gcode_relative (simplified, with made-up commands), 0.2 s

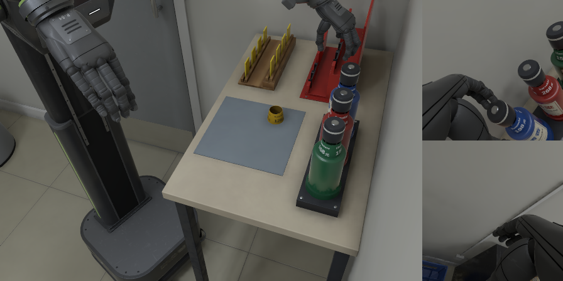R 564 -175 490, 0 0 -100, 100 0 0, 81, tips 13 -10 103, 18 89 104, 3 90 105, -11 90 102, -24 88 86. L 611 370 281, 1 1 -100, -99 -11 -1, 52, tips 12 -7 104, 20 -71 105, 5 -71 105, -8 -34 55, -18 -33 50. Base. Camera 984 -358 823, -53 45 -72, 71 69 -9

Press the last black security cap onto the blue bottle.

T1 G91 G1 X-0.4 Y0.1 Z0.2
T2 G91 G1 X-34.3 Y-13.5 Z5.2 A0.0 B0.0 C0.0 S51.9
